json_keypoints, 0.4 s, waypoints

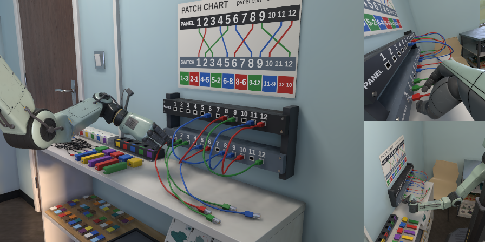R 162 674 118, 43 66 -62, 84 -55 0, 12, tips 19 35 148, 21 79 150, 8 52 88, -13 48 79. Base. Camera 698 -254 411, -45 87 -20, 89 45 0
{"arm": {"points": [109.9, 594.7, 192.2, 148.2, 682.6, 118.2, 174.9, 665.1, 118.2], "thumb": [18.9, 34.6, 148.4], "index": [20.7, 79.1, 150.1], "middle": [7.6, 52.2, 87.7], "ring": [-13.4, 47.9, 78.5]}, "base": [0.0, 0.0, 0.000]}

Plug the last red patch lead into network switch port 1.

{"arm": {"points": [109.5, 595.1, 191.9, 150.1, 681.7, 118.0, 172.9, 666.5, 118.0], "thumb": [19.5, 38.9, 148.6], "index": [20.8, 73.8, 150.2], "middle": [7.8, 52.2, 89.7], "ring": [-13.5, 48.0, 79.0]}, "base": [-0.1, 0.0, 0.000]}
